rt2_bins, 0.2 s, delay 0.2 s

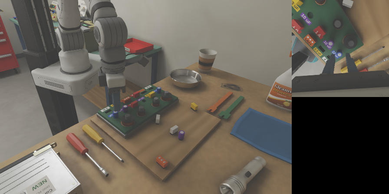R 479 -297 91, 0 0 -100, 61 -79 0, 28. Camera 743 -713 443, -30 77 -55, 92 38 2

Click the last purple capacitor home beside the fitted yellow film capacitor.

0 165 131 129 128 128 101 187
